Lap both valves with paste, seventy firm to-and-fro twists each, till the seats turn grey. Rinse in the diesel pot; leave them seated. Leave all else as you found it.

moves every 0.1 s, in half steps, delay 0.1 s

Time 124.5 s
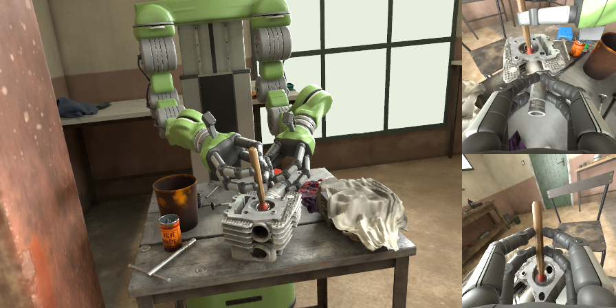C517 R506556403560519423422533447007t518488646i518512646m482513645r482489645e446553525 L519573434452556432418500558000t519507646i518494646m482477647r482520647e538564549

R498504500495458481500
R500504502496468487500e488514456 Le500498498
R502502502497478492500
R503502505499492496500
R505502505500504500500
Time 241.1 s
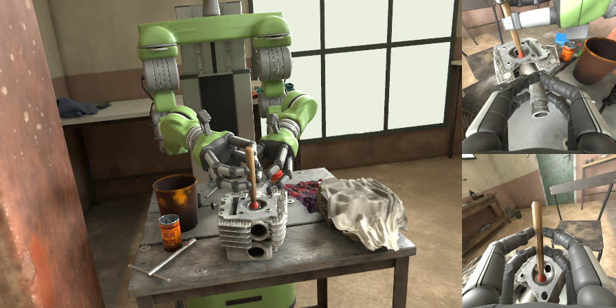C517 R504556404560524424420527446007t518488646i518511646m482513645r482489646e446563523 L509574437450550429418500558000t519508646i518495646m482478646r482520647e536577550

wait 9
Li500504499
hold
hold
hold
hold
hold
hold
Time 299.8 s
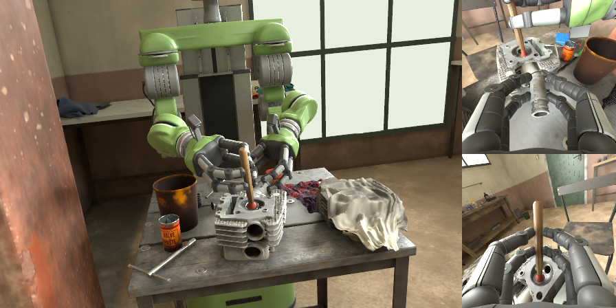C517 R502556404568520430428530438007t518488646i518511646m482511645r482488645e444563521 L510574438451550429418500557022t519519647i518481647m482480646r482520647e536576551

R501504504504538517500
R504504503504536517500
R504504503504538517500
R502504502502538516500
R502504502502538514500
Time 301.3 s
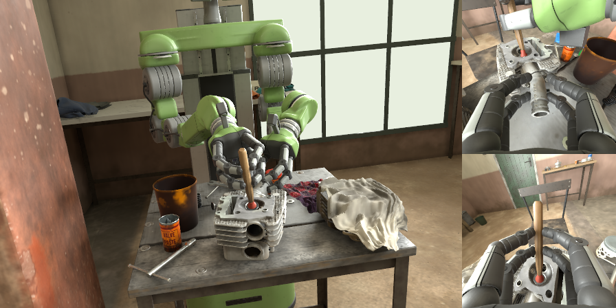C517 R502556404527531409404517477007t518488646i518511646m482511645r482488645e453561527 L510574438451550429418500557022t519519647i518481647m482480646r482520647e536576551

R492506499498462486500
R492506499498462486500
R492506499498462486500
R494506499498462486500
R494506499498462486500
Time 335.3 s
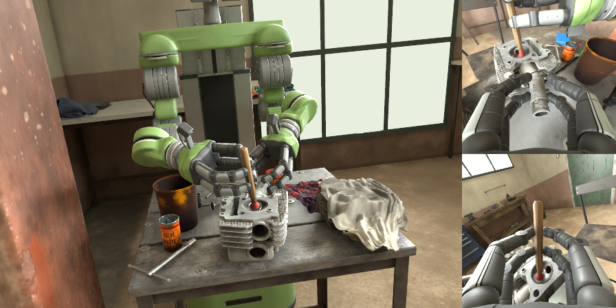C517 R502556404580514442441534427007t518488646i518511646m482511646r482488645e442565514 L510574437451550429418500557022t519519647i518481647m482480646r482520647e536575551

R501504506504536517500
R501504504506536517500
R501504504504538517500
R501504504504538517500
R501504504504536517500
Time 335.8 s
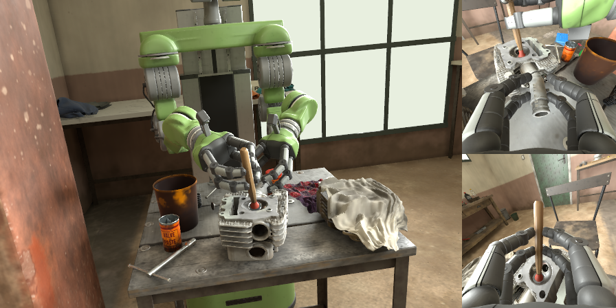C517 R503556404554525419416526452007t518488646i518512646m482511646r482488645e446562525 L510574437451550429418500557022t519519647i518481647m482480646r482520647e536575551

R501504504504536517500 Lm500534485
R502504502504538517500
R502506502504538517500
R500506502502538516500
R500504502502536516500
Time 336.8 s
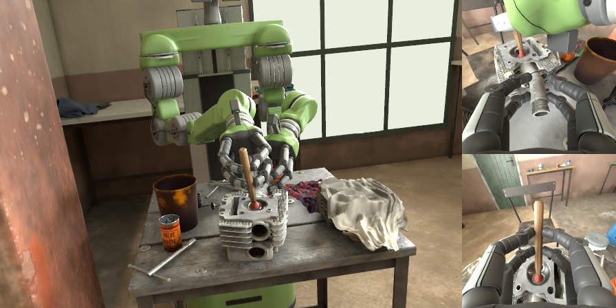C517 R503556404505533406400509497007t518488646i518512646m482511645r482488645e459559524 L510574437451550429418500557022t519519647i518481647m482480646r482520647e536575551

R490506501498464486500
R492506501498462486500
R492506501498462488500
R492506501498462488500
R492506501498462486500 Lm500534484
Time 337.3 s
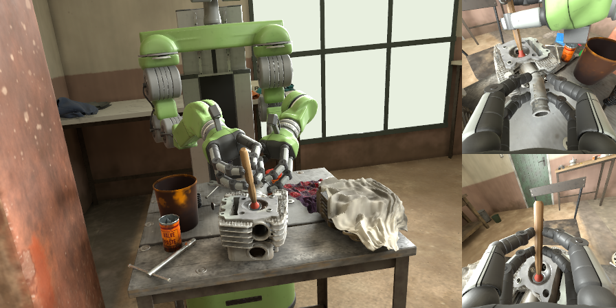C517 R503556404541528413409522464007t518488646i518512646m482511645r482488645e450561527 L510574437451550429418500557022t519519647i518481647m482480646r482520647e536575551

R492506501498462486500
R492506501498462488500
R492506501500462488500
R494506501500460486500
R494506501498460486500
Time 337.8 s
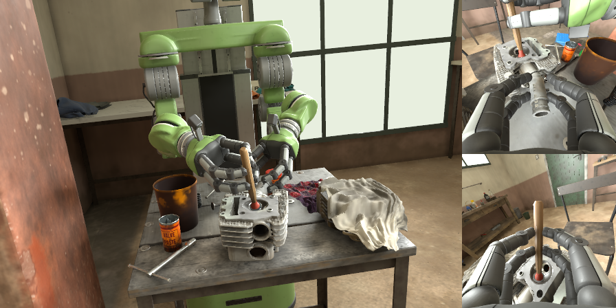C517 R502556404568520430428531438007t518488646i518511646m482511645r482488645e444564521 L510574437451550429418500557022t519519647i518481647m482480646r482520647e536575551

R492506501498460486500
R492506501499466490500
R495504503502492500500
R499504506503520510500
R501504508504532515500
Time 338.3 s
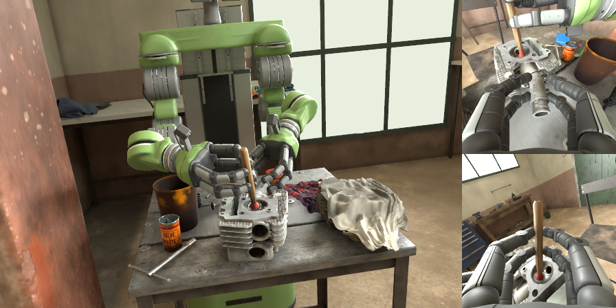C517 R502556403585511449449536422007t518488646i518511646m482511646r482488645e441564511 L510574437451551429418500557022t519519647i518481647m482480646r482520647e536575551

R501504508504536517500
R501504506504536517500
R501504506504536517500
R501504504504538517500
R501504504504538517500
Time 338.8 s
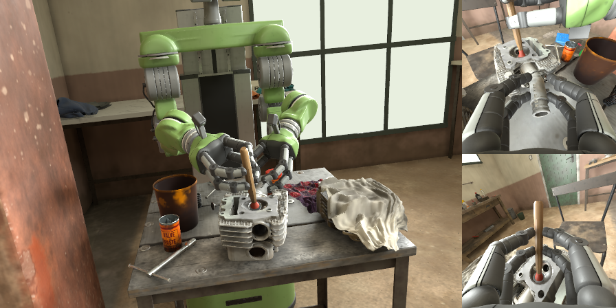C517 R502556404560523423420528446007t518488646i518512646m482511646r482488645e445563523 L510574437451550429418500557022t519519647i518481647m482480646r482520647e536575551

R501504504504536517500
R502504502504536517500
R502504502504538517500
R502504502504538517500
R502504502504538517500
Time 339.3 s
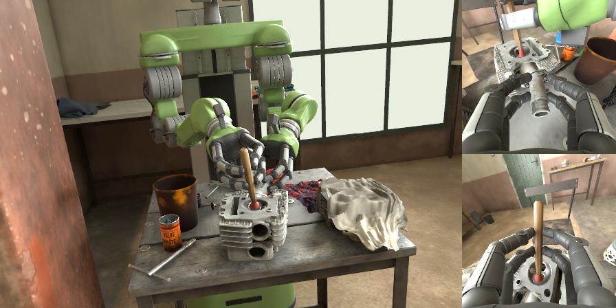C517 R503556404531530410405518474007t518488646i518512646m482511645r482488645e451560527 L510574437451550429418500557022t519519647i518481647m482480646r482520647e536575551

R500504502502534514500
R496506501499508504500 Lm500534485
R492506501499480494500
R490506503499466490500
R490506501500464488500
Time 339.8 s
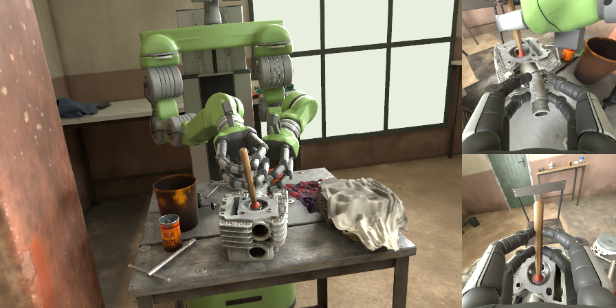C517 R503556404521532407403514483007t518488646i518512646m482511645r482488645e455560526 L510574437451550429418500557022t519519647i518481647m482480646r482520647e536575551

R492506501498462486500
R492506501498462486500
R492506501498462488500
R492506501498462488500
R492506501498462486500
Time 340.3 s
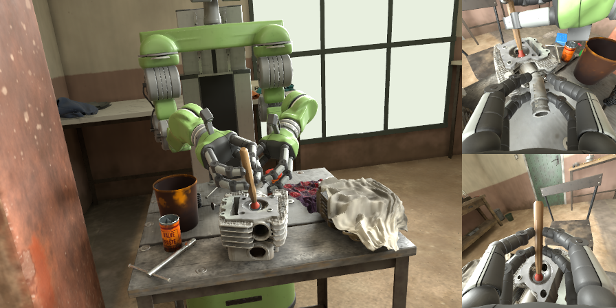C517 R503556404554525420416526452007t518488646i518512646m482511645r482488645e447562526 L510574437451550429418500557022t519519647i518481647m482480646r482520647e536575551

R492506501500462486500
R492506501500460488500
R494506501498460488500
R494506501498460486500
R492506501500466488500
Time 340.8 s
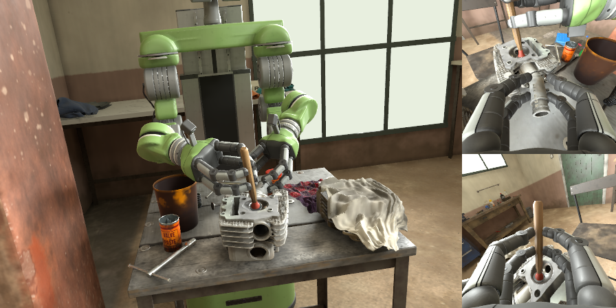C517 R502556404581513443442534426007t518488646i518511646m482511646r482488645e442565516 L510574437451550429418500557022t519519647i518481647m482480646r482520647e536575551

R495504503502492498500
R499504506503520510500
R501502508504532517500
R501504508504536517500
R501504506504536517500
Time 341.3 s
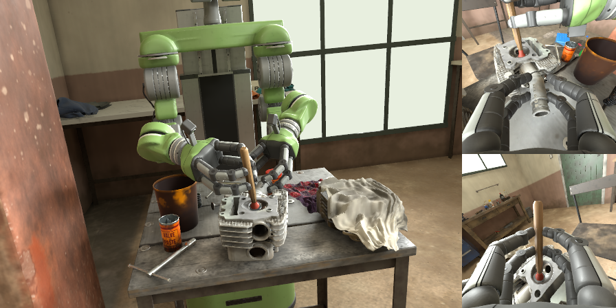C517 R502556404576516437435533431007t518488646i518511646m482511646r482488645e442565516 L510574437451550429418500557022t519519647i518481647m482480646r482520647e536575551

R501504504504536517500
R501504504504538517500
R501504504504538517500 Lm500534484
R501504504504536517500
R502504502504538517500
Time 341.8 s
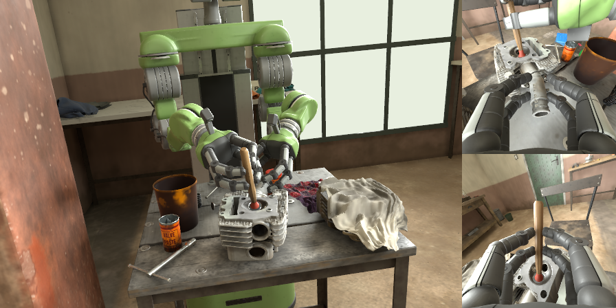C517 R503556404548526416412524458007t518488646i518512646m482511646r482488645e447562526 L510574437451550429418500557022t519519647i518481647m482480646r482520647e536575551

R502504502504538517500
R502504502504538517500
R500506502504538517500
R500504502502536516500
R498504502501524510500
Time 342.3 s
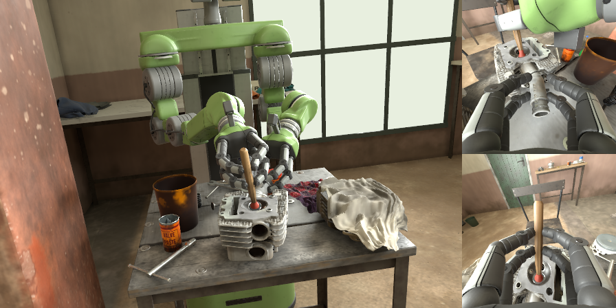C517 R503556404513533406401511490007t518488646i518512646m482511645r482488645e455559526 L510574437451550429418500557022t519519647i518481647m482480646r482520647e536575551

hold
hold
R494506501501486496500
R492506501499470490500
R490506501500462488500
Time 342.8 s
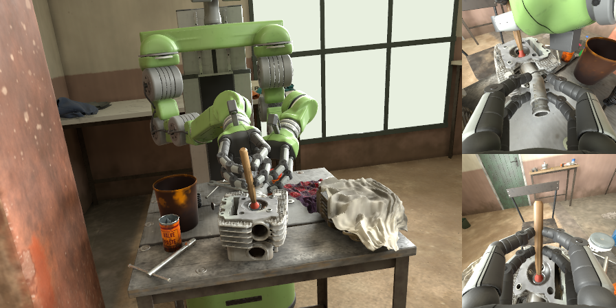C517 R503556404510533406401510493007t518488646i518511646m482511645r482488645e457559525 L510574437451550429418500557022t519519647i518481647m482480646r482520647e536575551

R490506501498462488500
R492506501498462486500
R492506501498462486500
R492506501498462488500
R492506501498462488500
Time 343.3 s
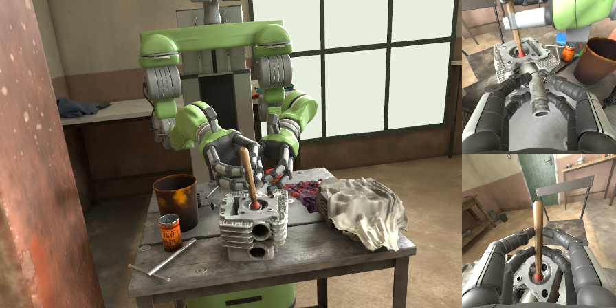C517 R503556404548526416413524457007t518488646i518512646m482511645r482488645e448561526 L510574437451550429418500557022t519519647i518481647m482480646r482520647e536575551

R492506501500462486500
R492506501500462486500
R492506501498462488500
R492506501498460488500
R492506501500460486500
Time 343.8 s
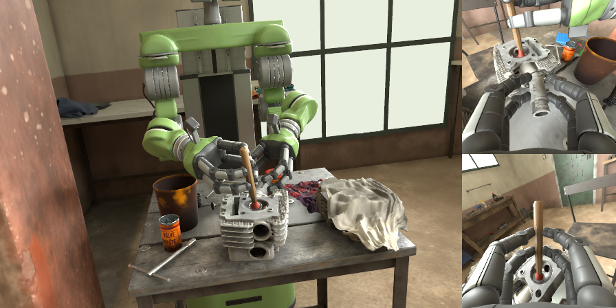C517 R502556404576516437436533431007t518488646i518511646m482511646r482488645e443565519 L510574437451550429418500557022t519519647i518481647m482480646r482520647e536575551

R494506501500466488500
R495504503500492498500
R499504506503518510500
R501502508504532517500
R501504508504536517500
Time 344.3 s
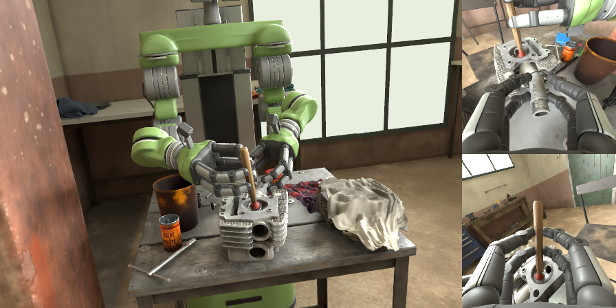C517 R502556404581514442442534426007t518488646i518511646m482511646r482488645e442565513 L510574437451550429418500557022t519519647i518481647m482480646r482520647e536575551

R501504506504538517500
R501504506506538517500
R501504504504538517500
R501504504504536517500
R501504504504536517500
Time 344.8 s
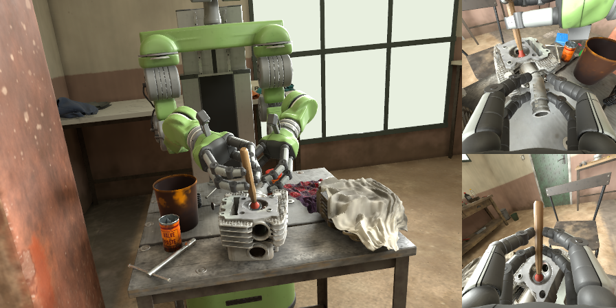C517 R503556404554525419416526452007t518488646i518512646m482511646r482488645e446562525 L510574437451550429418500557022t519519647i518481647m482480646r482520647e536575551

R502504502504538517500
R502504502504538517500
R502504502504538517500
R500504502504538517500
R500504502502534514500
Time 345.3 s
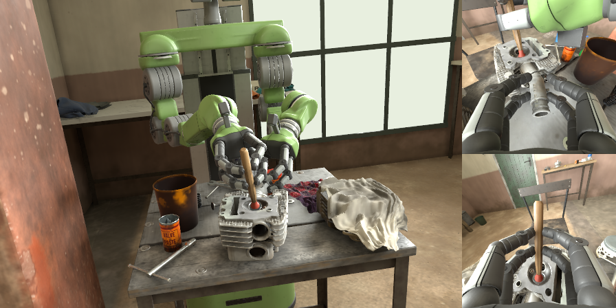C517 R503556404520532407402514484007t518488646i518512646m482511645r482488645e453560526 L510574437451550429418500557022t519519647i518481647m482480646r482520647e536575551

R496506501499508506500
R494506501499480494500
R490506503500466488500
R490506501498462488500
R492506501498462488500
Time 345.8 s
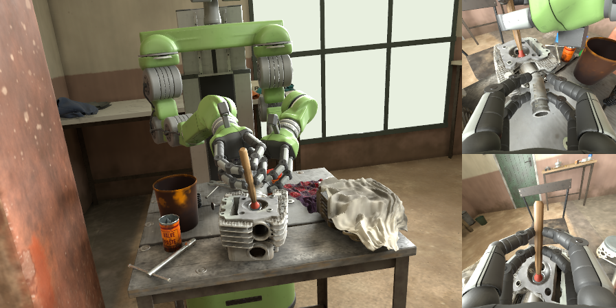C517 R503556404528531409404517477007t518488646i518512646m482511645r482487645e453560526 L510574437451550429418500557022t519519647i518481647m482480646r482520647e536575551

R492506501498462486500
R492506501498462486500
R492506501500462488500 Lm500534485
R492506501500462488500
R492506501498462486500
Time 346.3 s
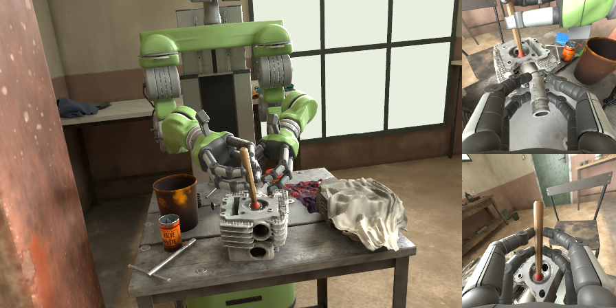C517 R503556404560523423420528446007t518488646i518512646m482511645r482488645e446563524 L510574437451550429418500557022t519519647i518481647m482480646r482520647e536575551

R492506501498460486500
R492506501498460486500
R494506501500460488500
R494506501499466490500
R495504503500492498500
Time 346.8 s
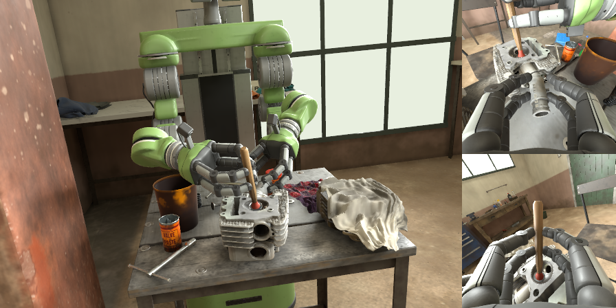C517 R502556404585511448448536422007t518488646i518511646m482511646r482488645e441565513 L510574437451550429418500557022t519519647i518481647m482480646r482520647e536575551

R497504506503520510500
R501502508504532517500
R501504508504536517500
R501504506504536517500
R501504506506536517500
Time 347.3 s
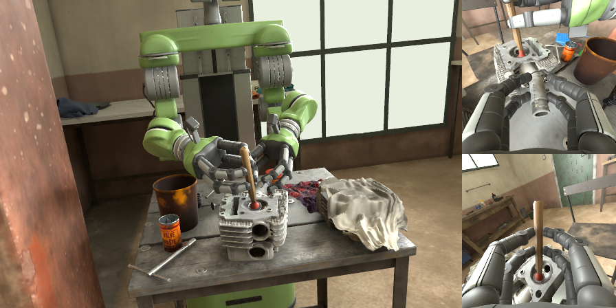C517 R502556404571518432430531436007t518488646i518512646m482511646r482488645e443565519 L510574437451550429418500557022t519519647i518481647m482480646r482520647e536575551

R501504504504538517500
R501504504504538517500
R501504504504536517500
R502504502504536517500
R502504502504538517500
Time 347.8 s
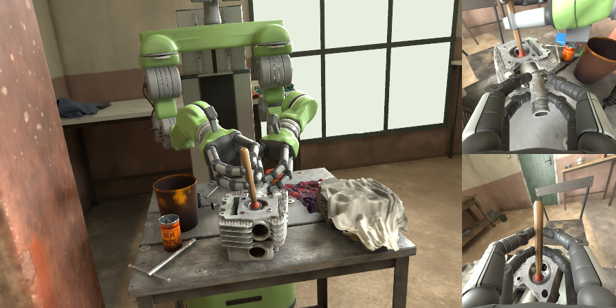C517 R503556404541528413409521464007t518488646i518512646m482511645r482488645e448561526 L510574437451550429418500557022t519519647i518481647m482480646r482520647e536575551

R502504502504538517500
R502504502502538516500
R500504502502536516500 Lm500534484
R498504502503524510500
hold
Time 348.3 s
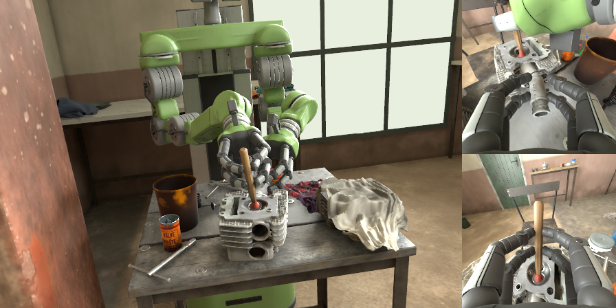C517 R503556404508533406401509495007t518488646i518512646m482511645r482488645e457559525 L510574437451550429418500557022t519519647i518481647m482480646r482520647e536575551

hold
hold
R494506501499486496500
R492506501499470490500
R490506501500462488500
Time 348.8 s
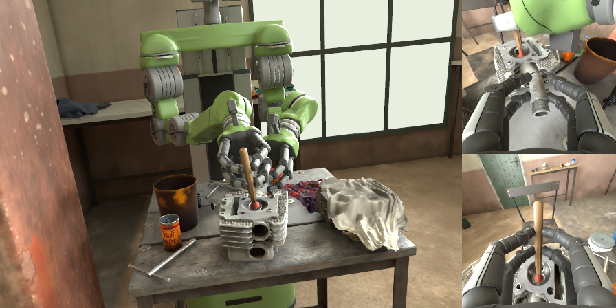C517 R503556404510533406401511493007t518488646i518512646m482511645r482488645e457559525 L510574437451550429418500557022t519519647i518481647m482480646r482520647e536575551

R490506501498462488500
R492506501498462486500
R492506501498462486500
R492506501498462488500
R492506501498462488500
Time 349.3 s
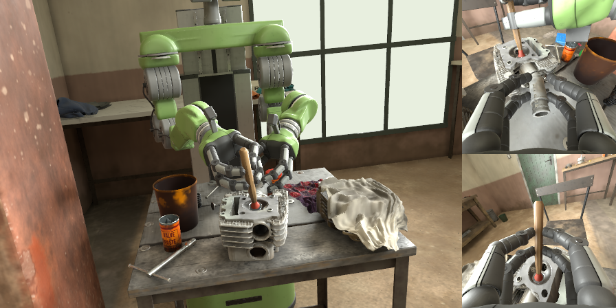C517 R503556404548526416413524458007t518488646i518512646m482511645r482488645e448561526 L510574437451550429418500557022t519519647i518481647m482480646r482520647e536575551

R492506501498462486500
R492506501498462486500
R492506501498460488500
R494506501500460488500
R494506501500460486500
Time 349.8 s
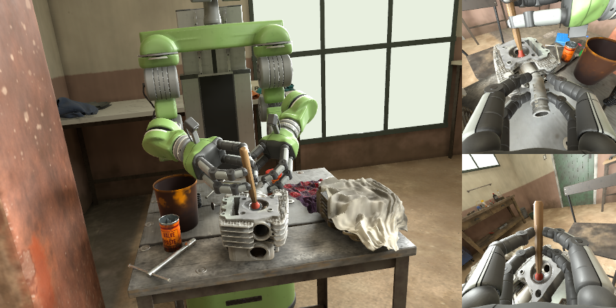C517 R502556404574517435433532433007t518488646i518511646m482511645r482488645e443565518 L510574437451550429418500557022t519519647i518481647m482480646r482520647e536575551

R492506501500466488500
R495504503500492498500
R499504506503520510500
R501502510504532517500
R501504508504536517500
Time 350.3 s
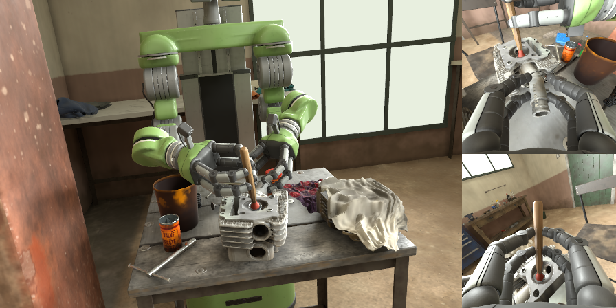C517 R502556404580514442441534427007t518488646i518511646m482511646r482488645e442565514 L510574437451550429418500557022t519519647i518481647m482480646r482520647e536575551

R501504506504536517500
R501504504506536517500
R501504504504538517500
R501504504504538517500
R501504504504536517500
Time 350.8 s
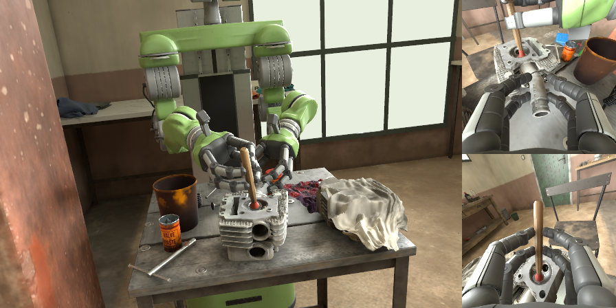C517 R503556404554525419416526452007t518488646i518512646m482511646r482488645e446562525 L510574437451550429418500557022t519519647i518481647m482480646r482520647e536575551

R502504502504536517500
R500504502504538517500
R500504502504538517500
R502506502502538516500
R502504502502534514500
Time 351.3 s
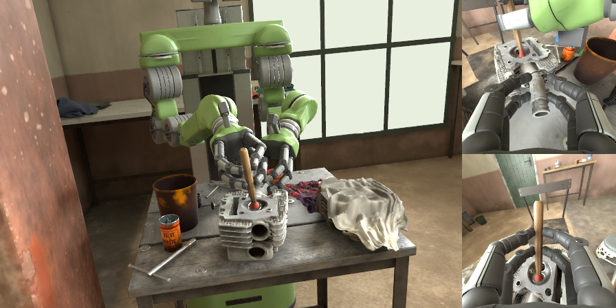C517 R503556404520532407402514483007t518488646i518512646m482511645r482488645e453560526 L510574437451550429418500557022t519519647i518481647m482480646r482520647e536575551

R496504501501508504500
R492506501499480494500
R490506501498466488500
R490506501498464488500
R492506501500462488500 Lm500534485
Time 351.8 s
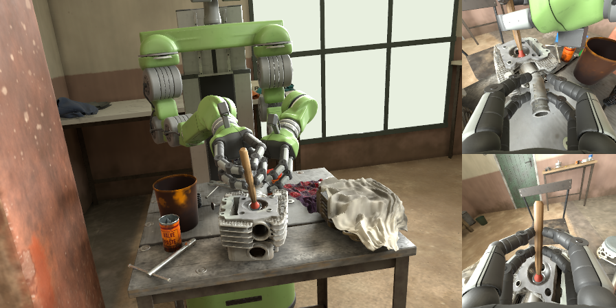C517 R503556404528531409404517476007t518488646i518512646m482511645r482488645e453560526 L510574437451550429418500557022t519519647i518481647m482480646r482520647e536575551

R492506501500462486500
R492506501498462486500
R492506501498462486500
R492506501498462488500
R492506501498462488500
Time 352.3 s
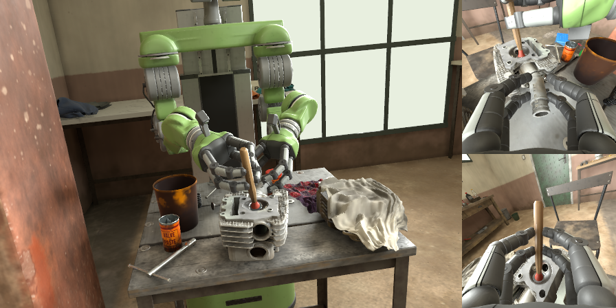C517 R503556404560523423421528446007t518488646i518512646m482511645r482488645e446563524 L510574437451550429418500557022t519519647i518481647m482480646r482520647e536575551

R492506501498462486500
R492506501500460486500
R492506501500460488500
R494506501499466490500
R495504503500492498500
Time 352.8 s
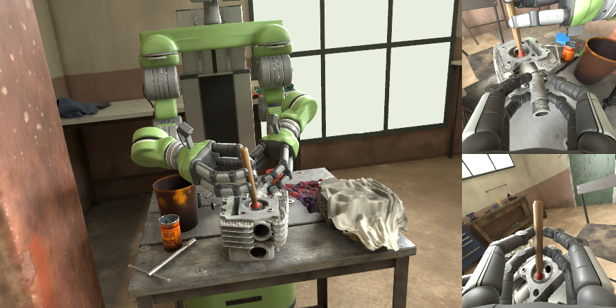C517 R502556404583512445445535424007t518488646i518511646m482511646r482488645e441565513 L510574437451550429418500557022t519519647i518481647m482480646r482520647e536575551

R497504506503518508500
R501502508504532515500
R501504508504536517500
R501504506504538517500
R501504504506538517500
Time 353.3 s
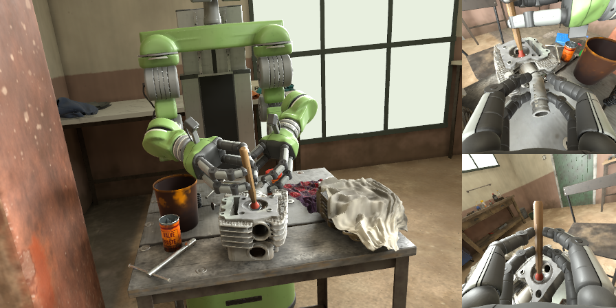C517 R502556404571518432430532436007t518488646i518512646m482511646r482488645e443565519 L510574437451550429418500557022t519519647i518481647m482480646r482520647e536575551

R501504504504536517500
R501504504504536517500
R501504504503538519500
R501504504503538519500
R502504502504538517500
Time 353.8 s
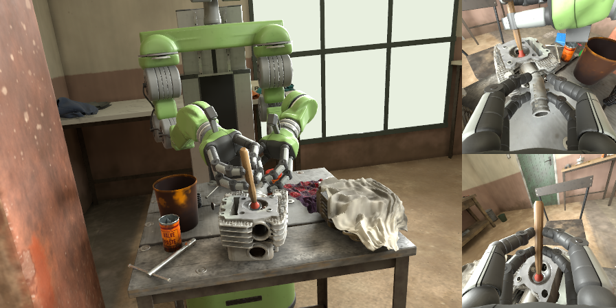C517 R503556404541528413409521464007t518488646i518512646m482511645r482488645e448561526 L510574437451550429418500557022t519519647i518481647m482480646r482520647e536575551

R502504502504538517500
R502504502502538516500
R500504502502536516500
R498504502503522510500
Lm500534484
